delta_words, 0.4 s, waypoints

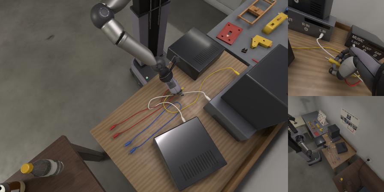R 176 750 357, 44 88 15, 36 -2 -93, 2, tips 15 28 90, 15 47 92, 6 38 53, -9 36 47. Base. Camera 1560, -1 92 40, 100 2 0

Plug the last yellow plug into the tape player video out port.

R left 7 up 52 near 13 tipaway 3 cw 24 tipright 15 close 2t501506497i501493497m500500500r500500500 B500500500
